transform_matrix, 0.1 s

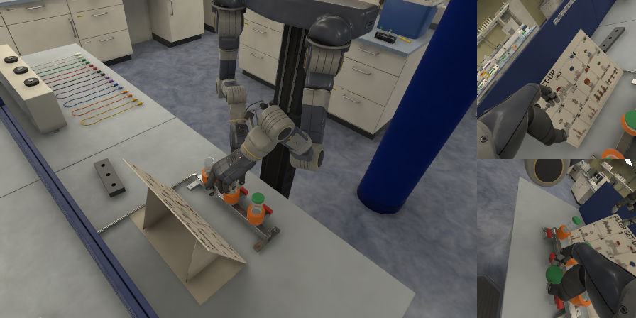R 270 87 144, 0 0 -100, 54 84 0, 34, tips 15 21 124, 23 70 125, 6 71 125, -10 42 56, -22 42 51. L 501 239 282, 0 0 -100, -90 44 0, 56, tips 15 -11 124, 24 -82 126, 6 -82 125, -10 -40 66, -22 -39 59. Base. Camera 874 627 895, -53 -50 -68, -71 70 4
right matrix: -0.843 0.539 0.001 0.270 0.539 0.843 0.004 0.087 0.001 0.004 -1.000 0.144; gripper: 0.034; thumb: 0.015 0.021 0.124; index: 0.023 0.070 0.125; middle: 0.006 0.071 0.125; ring: -0.010 0.042 0.056; little: -0.022 0.042 0.051
left matrix: -0.436 -0.900 -0.002 0.501 -0.900 0.436 0.002 0.239 -0.001 0.003 -1.000 0.282; gripper: 0.056; thumb: 0.015 -0.011 0.124; index: 0.024 -0.082 0.126; middle: 0.006 -0.082 0.125; ring: -0.010 -0.040 0.066; little: -0.022 -0.039 0.059
base: 0.000 0.000 0.000

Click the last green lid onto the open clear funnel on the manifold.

right matrix: -0.792 0.610 -0.004 0.295 0.610 0.792 -0.005 0.075 0.001 -0.006 -1.000 0.182; gripper: 0.019; thumb: 0.015 0.036 0.121; index: 0.023 0.062 0.124; middle: 0.006 0.063 0.123; ring: -0.011 0.042 0.056
left matrix: -0.436 -0.900 -0.003 0.501 -0.900 0.436 0.003 0.239 -0.001 0.003 -1.000 0.282; ring: -0.010 -0.040 0.065; little: -0.021 -0.040 0.059
